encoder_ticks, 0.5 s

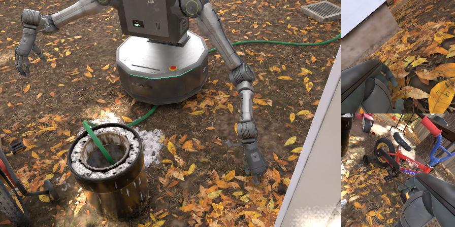R joints 24 63 123 58 -94 36, 567 -451 397, 0 0 -100, 100 0 0, 114, tips 18 -13 147, 25 124 148, 5 125 149, -15 125 145, -33 123 122. L joints 11 43 64 21 -50 37, 583 714 7, 0 0 -100, -74 -67 0, 19, tips 20 -30 128, 20 -82 130, 7 -52 88, -12 -48 78, -26 -47 71. Torso joints 78. Camera 1436 763 1205, -65 -34 -68, -40 91 -7
2321,2769,3450,2703,983,2452,114,18,-13,147,25,124,148,5,125,149,-15,125,145,-33,123,122,2177,2534,2778,2290,1480,2470,19,20,-30,128,20,-82,130,7,-52,88,-12,-48,78,-26,-47,71,78

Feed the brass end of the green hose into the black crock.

2321,2769,3449,2703,982,2452,114,18,-13,147,25,124,148,5,125,149,-15,125,145,-33,123,122,2182,2523,2750,2283,1502,2463,19,20,-31,128,20,-81,130,7,-52,88,-12,-48,79,-25,-47,71,78
